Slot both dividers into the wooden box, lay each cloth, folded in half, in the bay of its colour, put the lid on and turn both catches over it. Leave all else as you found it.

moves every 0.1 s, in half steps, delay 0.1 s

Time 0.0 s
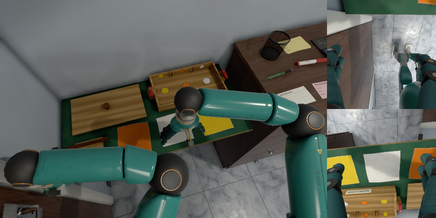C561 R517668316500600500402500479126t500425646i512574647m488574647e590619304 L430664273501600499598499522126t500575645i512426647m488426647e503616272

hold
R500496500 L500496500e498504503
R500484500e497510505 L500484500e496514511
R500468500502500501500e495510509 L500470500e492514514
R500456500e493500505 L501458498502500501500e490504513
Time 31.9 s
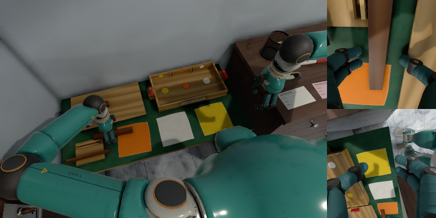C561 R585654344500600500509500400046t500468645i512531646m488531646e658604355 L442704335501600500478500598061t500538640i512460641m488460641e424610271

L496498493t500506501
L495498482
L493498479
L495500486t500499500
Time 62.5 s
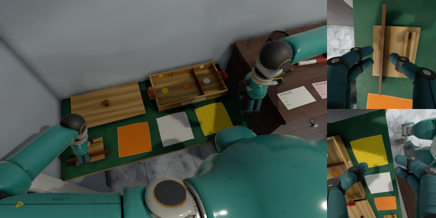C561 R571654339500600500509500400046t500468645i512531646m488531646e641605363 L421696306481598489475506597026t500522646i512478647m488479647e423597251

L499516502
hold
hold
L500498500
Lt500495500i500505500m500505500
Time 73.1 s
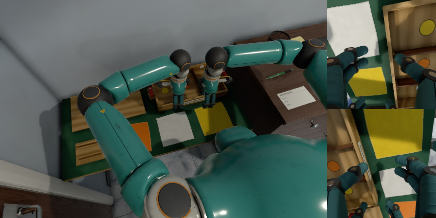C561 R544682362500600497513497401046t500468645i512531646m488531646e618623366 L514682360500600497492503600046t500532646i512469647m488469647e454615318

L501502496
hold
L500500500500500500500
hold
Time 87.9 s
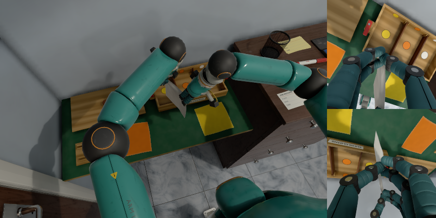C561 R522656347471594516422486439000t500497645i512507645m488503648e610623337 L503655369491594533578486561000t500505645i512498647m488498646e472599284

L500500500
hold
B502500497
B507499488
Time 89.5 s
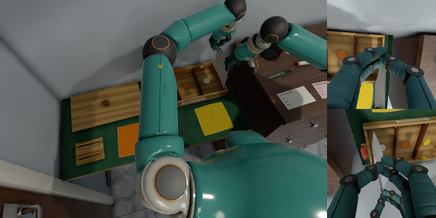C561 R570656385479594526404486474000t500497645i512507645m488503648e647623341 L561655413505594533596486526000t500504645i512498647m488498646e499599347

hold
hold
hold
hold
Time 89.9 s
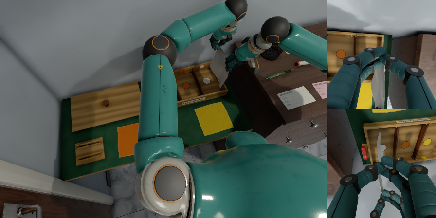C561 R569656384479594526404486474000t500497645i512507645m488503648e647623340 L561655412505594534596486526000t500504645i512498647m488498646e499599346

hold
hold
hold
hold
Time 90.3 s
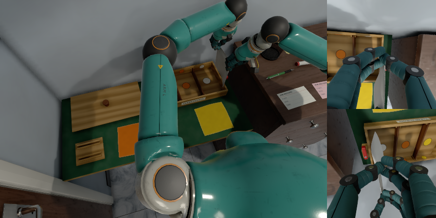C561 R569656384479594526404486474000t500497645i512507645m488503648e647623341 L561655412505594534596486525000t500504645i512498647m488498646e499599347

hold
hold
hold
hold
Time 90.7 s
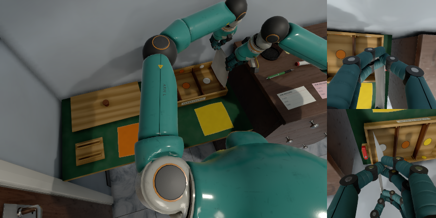C561 R569656384479594526404486474000t500497645i512507645m488503648e647623341 L561655412505594534596486525000t500504645i512498647m488498646e499599347

R496512516 L496512516
R492526530 L492526530
R492540530 L492540530
R496544522500502500500 L496546522
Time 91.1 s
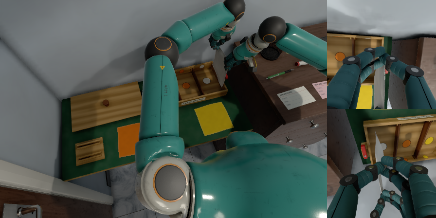C561 R568660388479594526404486474000t500497645i512507645m488503648e645625341 L560658416505594533596486526000t500504645i512498647m488498646e502602347

R498548510 L498548510
R496550502 L496550502
R488548496 L488548498
R478546494 L478546494
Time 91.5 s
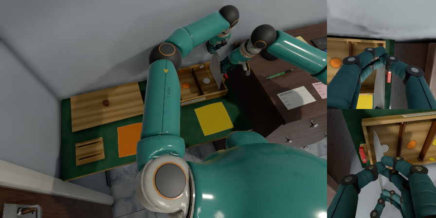C561 R568670390480594526404486475000t500497645i512507645m488504648e643630340 L559669418505594533596486526000t500504645i512498647m488498646e501608347

R468540492 L468540492
R462536490 L462536490
R460532488 L460532490
R460530488 L458532488
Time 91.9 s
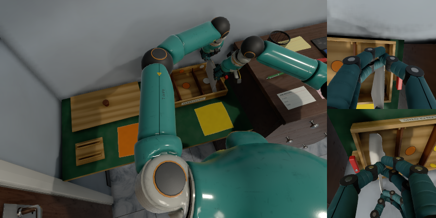C561 R561678389480594526404486475000t500497645i512507645m488504648e639634340 L553677417505594534596486526000t500504645i512498647m488498646e495611347

R460530488 L460532488
R458530488 L460532488
R460530488 L460530490
R462530490 L460530490
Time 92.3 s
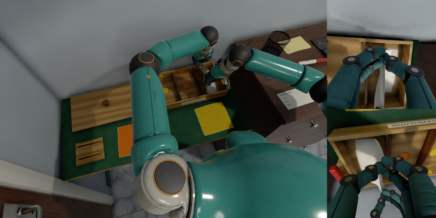C561 R552685386480594526404486475000t500497645i512507645m488504648e631638341 L543684414505594534596486526000t500504645i512498647m488498646e484614345

R474532494 L472532492
R490532496 L490532498
R516526504 L516526506
R538520510 L538520512
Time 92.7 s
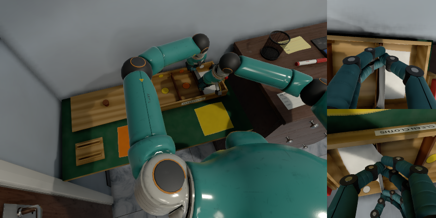C561 R547692385480594526404487475000t500497645i512507645m488504648e628641340 L539691413505594534596486526000t500504645i512498647m488498646e483617345

R548518514502500502500 L548518512
R546518512 L548518512
R540518512 L540516512
R532514510 L532514510
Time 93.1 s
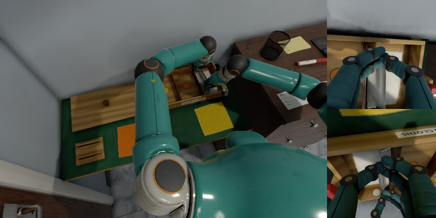C561 R557696387479594527404486474000t500497645i512507645m488504648e636643338 L549695415505594533596486526000t500504645i512498647m488498646e494621346

R518510504 L518508506
R506502500
R500500500
hold
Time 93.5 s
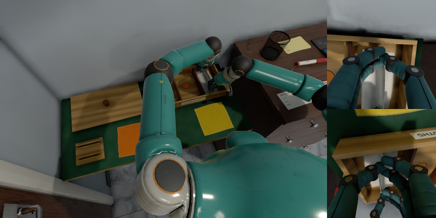C561 R560698388479594527404486474000t500497645i512507645m488504648e638644337 L552696416505594533596486526000t500504645i512498647m488498646e497622346

hold
Rt500491501i500503502m500508498 L500502500t500490495i500509495
Rt500484500i500509502m500514497 Lt500496497i500502497m500502498
Rt500482500i500510502m500516497 Lt500506500i500492499m500493500
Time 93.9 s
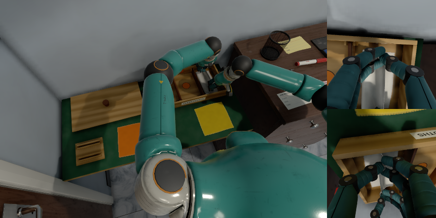C561 R560698388479594527404486474002t500490645i512510646m488508646e638644337 L552696416505594534596486526000t500504645i512498647m488497646e497622346

Rt500490500i500506501m500510499 Lt500511500i500487499m500488500
Rt500499500m500502501 Lt500513501i500487500m500487501
Rt500503501i500499500 Lt500508501
Lt500503500i500496500m500497500
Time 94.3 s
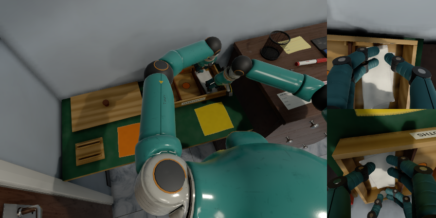C561 R560698388479594527404486474018t500481645i512516647m488517646e638644337 L552697416505594534596486526011t500515645i512487646m488486646e497622346

Rm500498501 Li500499500
R500496500t500501500 L500494500
R502482500 L502480500
R506466502 L504466502
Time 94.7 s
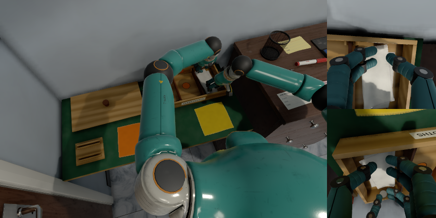C561 R560696388479594527404486474014t500484646i512515647m488515647e638643337 L552695416505594534596486526015t500516645i512485646m488485646e497621346

R510456502 L510458502
R510456502 L512456502
R512462504 L512460504
R510470502 L508470504
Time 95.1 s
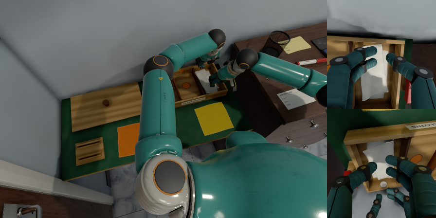C561 R562688389479594527404486475014t500484646i512515647m488515647e640640338 L554687417505594534596486526015t500516645i512485646m488485646e497617347

L504486500
L502496500
R500500500
hold
R502496500498498500500t500495500i500505500m500505500 L500496498498498500500t500507500i500494500m500493500
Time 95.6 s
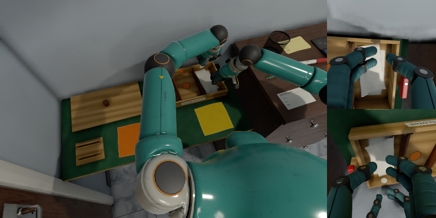C561 R563685389479594527404486475014t500484646i512515647m488515647e641638339 L555684417505594534596486526015t500516645i512485646m488485646e498615347

R506486494496490498500t500486500i500514500m500514500 L498486490494492500500t500515500i500485500m500485500
R508478486494482494500t500485500i500515500m500515500 L494478480492482502500t500514500m500485500
R504476476494472492500 L482478468490474502500
R496482468492466492500 L470484456486468500500t500504500
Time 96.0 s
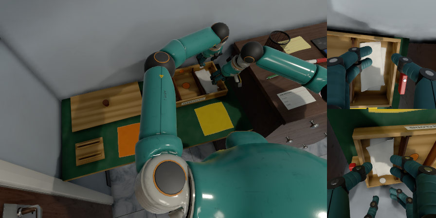C561 R564682387479595523406487468035t500473646i512525647m488525647e642636339 L554681415502595530594487532037t500528645i512474646m488474646e498613347

R484492460490462490500 L458494444484464500500
R476502454490460488500 L450504436484462498500
R472506452490458486500 L444508432484460498500
R472506452492458486500 L444508430482460496500
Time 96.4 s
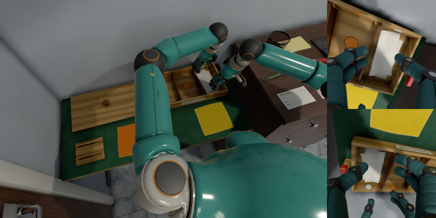C561 R561680379482598511417491445045t500468646i512530647m488530647e639633341 L545680403496598520582492556045t500532645i512470646m488469646e489611346

R472504454494458486500 L446508430482462496500
R472506456494460488500 L450508432484462494500
R474504462494466488500 L456506438486466494500
R478504468496472488500 L462508448486472494500
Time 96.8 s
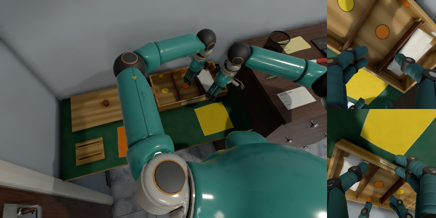C561 R555682368491600500440494420046t500468646i512531647m488531647e629631343 L532681386495600505560498580045t500532645i512470646m488469646e472611342

R484502476498478490500 L472506462488478496500
R488502484498484492500 L482504476492486496500
L494500488496494498500
hold
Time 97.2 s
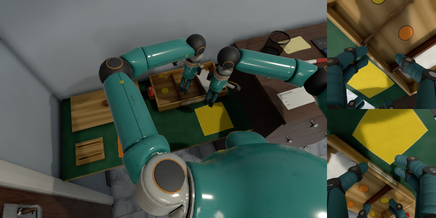C561 R552682363497600498452497413046t500468646i512531647m488531647e625630344 L527682379498600498548503587046t500532645i512470646m488469646e467611340

L502500500498500500500
hold
hold
B500500502
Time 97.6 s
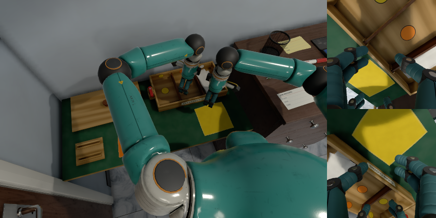C561 R552682363498600497452497412046t500468646i512531647m488531647e624630344 L527682379498600497548503588046t500532645i512470646m488469646e466611340

B498500508
B496501519
B494501531
B493502543
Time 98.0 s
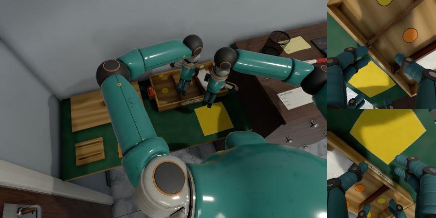C561 R549682362498600497454496411046t500468646i512531647m488531647e622630345 L524682377498600497545504589046t500532645i512470646m488469646e464611336

B491502553
B489502562
B487502569
B487503574
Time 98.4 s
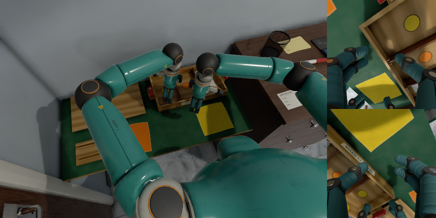C561 R532682356498600497468496405046t500468646i512531647m488531647e607630350 L505682367499600497531504595046t500532645i512470646m488469646e453611317

B486503577
B486502578
B486502577
B487502574
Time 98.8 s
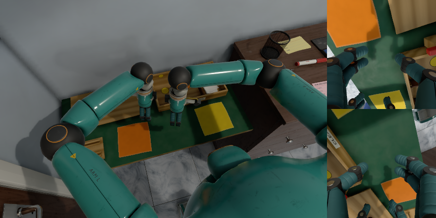C561 R507682339500600497494497400046t500468646i512531647m488531647e578630352 L478682342500600497506503600046t500532645i512470646m488469646e439611277

B488502569
B489502562
B491502554
B492502544
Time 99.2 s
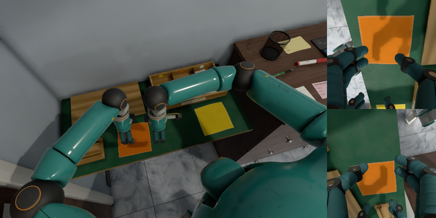C561 R492682321500600497514497401046t500468646i512531647m488531647e560630349 L463682319501600497486503599046t500532645i512470646m488469646e437611249

B494501533
B496501521
B499500509
hold
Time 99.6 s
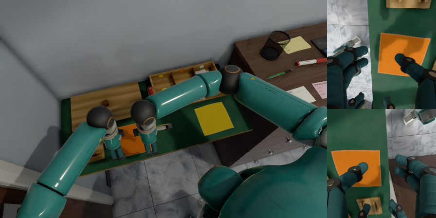C561 R486682313500600497522497403046t500468646i512531647m488531647e553630347 L457682308501600497477503597046t500532645i512470646m488469646e438611238

hold
hold
hold
R497520497500498500500 L498520496500498500500
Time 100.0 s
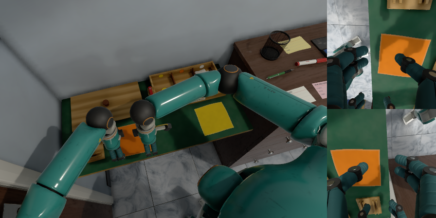C561 R486682313500600497522497403046t500468646i512531647m488531647e553630347 L457682308501600497477504597046t500532645i512470646m488469646e438611239

R493542499500496500500 L497542492500496500500
R491562498500496500500 L495560488500496500500
R490566496500494500500 L492562488502496501500
R493558496 L495556490500496500500
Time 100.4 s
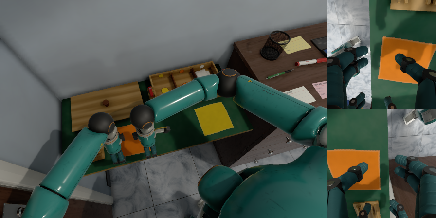C561 R485692313501600497525497403046t500468646i512531647m488531647e552635345 L457692306501600497475504597046t500532645i512470646m488469646e438617238

R494544498500496500500 L498542493500496500500
R497534500 L498530496
R500528500 L500526497
R500526500 L500524500
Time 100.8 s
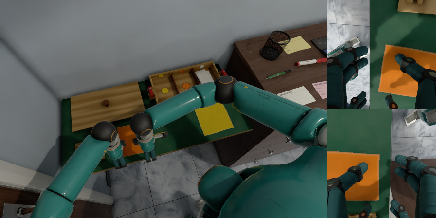C561 R484701312501600497528496404046t500468646i512531647m488531647e552638343 L456700305501600497473504596046t500532645i512470646m488469646e438620237

R498522499 L500522500
R500514500 L500514500
L500506500
hold
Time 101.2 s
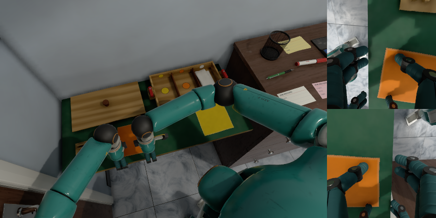C561 R484704312500600497527497404045t500468645i512531647m488531647e552640342 L456704305501600497473503596045t500531645i512470646m488469646e438623238

hold
R501504493 L502504491
R503504487 L505504483t500501501
R506502478 L507504474t500500501
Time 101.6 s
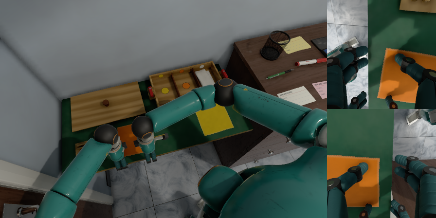C561 R484704312500600498527498404047t500467646i512531647m488531647e552640342 L456704304500600498472502596047t500534645i512470646m488469646e438622236

R509504471 L508504467
R509504468t500504500 L510504461t500495500
R511504470t500505500 L510506461t500493499
R508504475t500507500 L508506470
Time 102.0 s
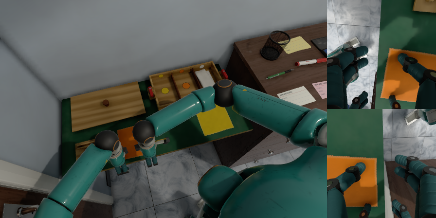C561 R485704308500600498527498404050t500463646i512531647m488531647e552641341 L458703300500600498473502596051t500537646i512470646m488469646e436622232

R506504481t500507499 L506504476t500492499
R503504487t500508499 Lt500492499
Rt500508499 Lt500492499
hold
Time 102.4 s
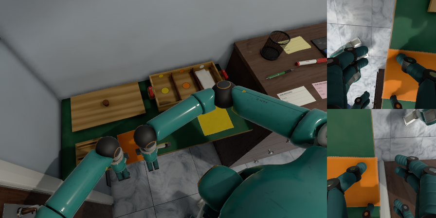C561 R486704304500600498527498404048t500466646i512531647m488531647e551642341 L459704295501600498473502596047t500534646i512470646m488469646e435621229

Rt500506499 L501504496
Rt500506499
R501502496t500505499 L501502496
R503494497 L501494496
R503488497500500500500 L500488497500500500500
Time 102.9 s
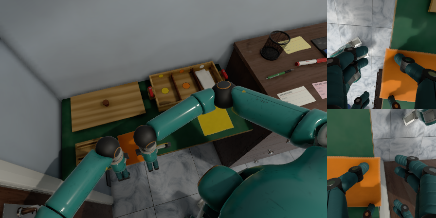C561 R486704304501600497528497404043t500471645i512531647m488531647e551642341 L459704295501600497473503596043t500530645i512470646m488469646e435621229

R500490500509500502500t500499501 L500490500509500502500t500501500
R500500500517500505500t500496501 L501500498517500505500t500504500
R500508497526502507500t500496501 L500510497526500507500
R500510497532502509500t500497500 L498512499532500509500
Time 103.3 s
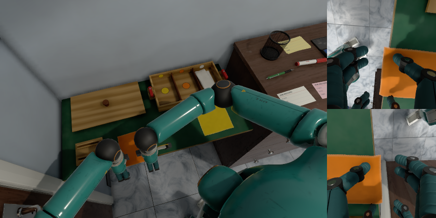C561 R486703304499600503528504404042t500471645i512531647m488531647e550641341 L459702295499600504473496596043t500529645i512470646m488469646e434621226

R501512496536500510500 L500512497538500512500
R503514497540500512500 L500512497540502512500
R501512498542500510500 L501514498540502512500
R498512499539500510500 L501514498539500510500
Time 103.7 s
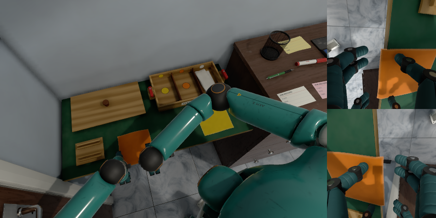C561 R486705304491595530526531408045t500468645i512531647m488531647e546640337 L459704295491595530474469591045t500532645i512470646m488469646e432624214

R500510500535500509500 L500510500535500509500e504528453
R499508504527500508500 L499508504527500508500
R497510516514500505500 L497508516517500505500
R494510524506500502500 L494508524
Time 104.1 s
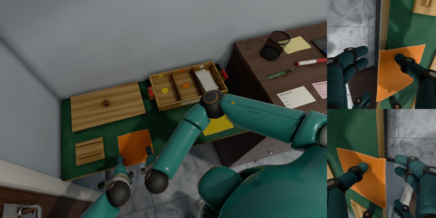C561 R485707305485583553523555420045t500468645i512531647m488531647e541640330 L458706296485584553477445580045t500532645i512470646m488469646e433630204

R493502526 L493500526
R494490522 L494490522
R496480510 L495480512
R499474504 L497474503
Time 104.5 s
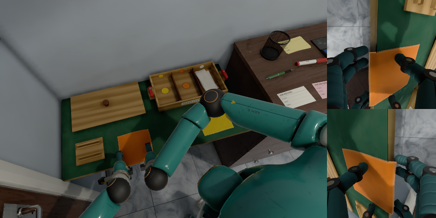C561 R484706310484582555522558421045t500468645i512531647m488531647e541638332 L457706301484582555477443579045t500532645i512470646m488469646e433630207

R500474503 L499474502
R500478503 L500478503
R499488502
L500496500
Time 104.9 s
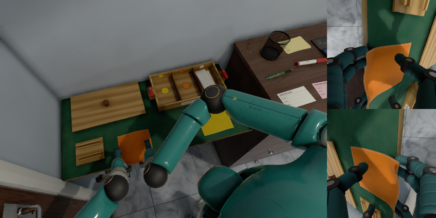C561 R484701311484582555522557421046t500468645i512531647m488531647e541636333 L457701302484582555477443579045t500532645i512470646m488469646e433628207

hold
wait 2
R501498498t500505500i500495500m500494500 Lt500496500i500504500m500505500
L501500498
Rt500505500i500494500m500494500 Li500504500
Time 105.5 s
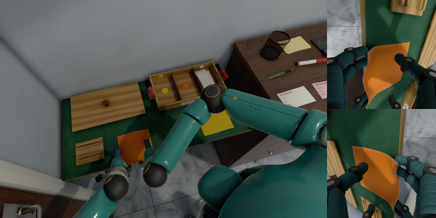C561 R484701311484582555522557421044t500469645i512530647m488530647e541636333 L457700302484582555477443579044t500531645i512470646m488470646e433628207

R501502498t500505500i500494500m500494500 L500500497t500496500i500504500m500505500
R500504497t500505500i500494500m500494500 L500502497i500504500m500504500
R501504496t500505500i500494500m500494500 L500504497t500496500i500504500m500505500
R501504496t500505500i500494500m500494500 L501504496t500496500i500504500m500504500
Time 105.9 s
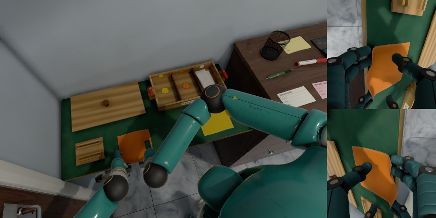C561 R484701310484582555522557421030t500476645i512523647m488522647e541636333 L457700301484582555477443579033t500526645i512475646m488476646e433628207

R501504496t500505500i500494500m500494500 L501504496i500504500m500504500
R502504494t500505500i500494500m500494500 L502504494t500496500i500504500m500504500
R502504494t500505500i500494500m500494500 L502504494i500504500m500504500
R501504493t500505500i500494500m500494500 L500504494t500496500i500504500m500504500
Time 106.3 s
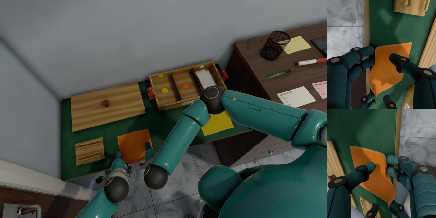C561 R484702309484582555522557421017t500482645i512516647m488515647e541637332 L457701300484582555477443579025t500522645i512480646m488480646e433628206

R500504494t500505500i500494500m500494500 L500506494i500504500m500504500e498496499
R501504496t500505500i500494500m500494500 L502506494t500496500i500504500m500504500
R501504496t500505500i500494499m500494499 L504504495i500504500m500504500
R502504494t500505500i500494499m500494499 L501502496t500497500i500504500m500504500
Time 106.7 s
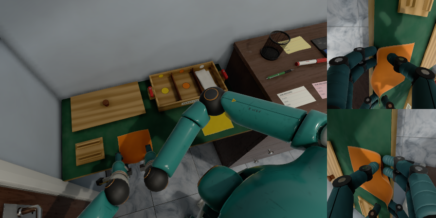C561 R485703308484582555522557421004t500488645i512509647m488508647e541637332 L457702299484582555477443579016t500518645i512484646m488485646e433628205

Rt500505500i500494500m500494500 L501502496t500497500i500504500m500505500
R500502497t500505500m500495500 Lt500497500i500504500m500505500
R500498500t500505500i500496500 Lt500497500i500504500m500505500
R498486506t500507499 L498488506t500496500i500504500m500505500
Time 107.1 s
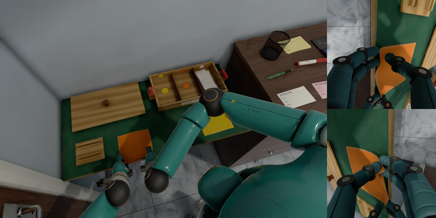C561 R485703307484582555522557421000t500492646i512504647m488503648e540638331 L458702298484582555477443579007t500514645i512489646m488490647e433628205

R497472513t500505498i500495498m500495498 L497472513i500504500m500505500
R495462517t500509495i500491496m500491496 L495460517t500496500i500504500m500505500
R497458519t500513493i500488494m500488494 L495456517t500496501i500504501m500505500
R497462516t500514493 L495462514i500504501m500504500
